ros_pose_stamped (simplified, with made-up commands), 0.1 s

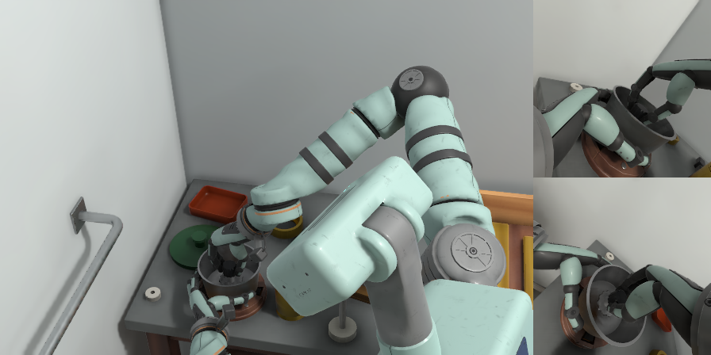R 532 -261 71, -1 -1 -100, 100 9 -1, 19, tips 15 24 104, 17 56 105, 4 55 104. L 531 -246 47, -8 -98 -17, -100 8 0, 81, tips 13 13 101, 18 -98 99, 3 -96 102. Base. Camera -81 553 1072, 42 -66 -62, -86 -50 -5
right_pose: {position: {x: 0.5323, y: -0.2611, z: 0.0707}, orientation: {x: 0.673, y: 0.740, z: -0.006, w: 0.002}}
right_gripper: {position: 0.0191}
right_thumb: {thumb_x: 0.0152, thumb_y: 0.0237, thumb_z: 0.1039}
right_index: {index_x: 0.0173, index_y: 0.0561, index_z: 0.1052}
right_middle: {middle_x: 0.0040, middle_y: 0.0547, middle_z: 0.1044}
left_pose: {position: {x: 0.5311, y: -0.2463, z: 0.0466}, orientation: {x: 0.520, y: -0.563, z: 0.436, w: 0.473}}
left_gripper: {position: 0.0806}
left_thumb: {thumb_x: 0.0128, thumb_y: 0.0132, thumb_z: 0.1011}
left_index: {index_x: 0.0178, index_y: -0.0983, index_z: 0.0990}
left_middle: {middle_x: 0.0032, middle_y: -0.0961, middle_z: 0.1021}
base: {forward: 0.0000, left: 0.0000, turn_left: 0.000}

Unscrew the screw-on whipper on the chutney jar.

right_pose: {position: {x: 0.5320, y: -0.2618, z: 0.0709}, orientation: {x: 0.578, y: 0.816, z: -0.001, w: -0.002}}
right_gripper: {position: 0.0060}
right_thumb: {thumb_x: 0.0152, thumb_y: 0.0227, thumb_z: 0.1038}
right_index: {index_x: 0.0163, index_y: 0.0561, index_z: 0.1052}
right_middle: {middle_x: 0.0040, middle_y: 0.0547, middle_z: 0.1034}
left_pose: {position: {x: 0.5305, y: -0.2468, z: 0.0464}, orientation: {x: 0.519, y: -0.563, z: 0.435, w: 0.474}}
left_gripper: {position: 0.0805}
left_thumb: {thumb_x: 0.0128, thumb_y: 0.0117, thumb_z: 0.1012}
left_index: {index_x: 0.0176, index_y: -0.0956, index_z: 0.1000}
left_middle: {middle_x: 0.0035, middle_y: -0.0942, middle_z: 0.1022}
